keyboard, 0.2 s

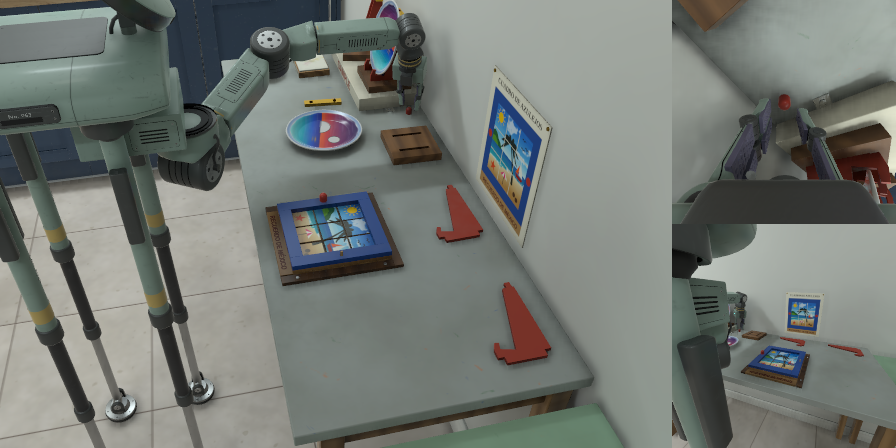R 207 912 1635, 9 95 29, -95 0 30, 33. Base. Camera 959, 0 64 77, 100 0 0

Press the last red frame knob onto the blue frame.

> a1 f12 s1
